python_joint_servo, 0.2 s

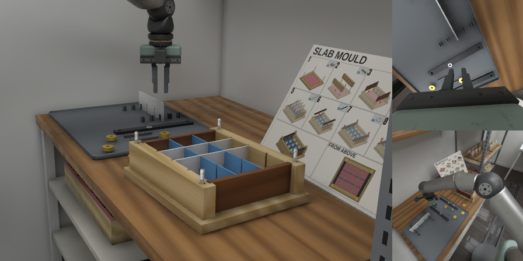R joints 15 55 32 69 -28 64 -47, 688 19 122, 0 0 -100, 90 -43 0, 18. Torso joints 584. Base. Camera 123 -1202 400, 47 84 -29, 88 -48 2
arm.servo_j([0.266, 0.958, 0.551, 1.209, -0.497, 1.111, -0.816])
arm.gripper.move(0.018)
torso.move(0.584)
base.move(0.000, 0.000, 0.000)

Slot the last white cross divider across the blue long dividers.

arm.servo_j([0.177, 1.009, 0.571, 1.112, -0.521, 1.161, -0.897])
